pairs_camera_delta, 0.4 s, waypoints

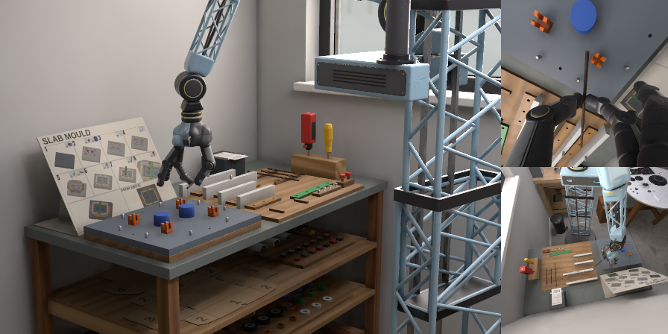R -168 34 2352, 2 96 26, -99 -2 16, 0, tips 0 -13 175, 30 95 176, 0 10 177, -30 95 176. Base. Camera 1543, -1 -97 -23

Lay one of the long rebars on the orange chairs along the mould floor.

position x=-87 y=+28 z=-123 rotation rx=+0.9 ry=+21.8 rz=+5.5 thumb thumb_x=+0 thumb_y=+14 thumb_z=-6 index index_x=+0 index_y=+0 index_z=+0 middle middle_x=+0 middle_y=-24 middle_z=-12 ring ring_x=+0 ring_y=+1 ring_z=+0 | base forward=+0 left=+0 turn_left=+0.0
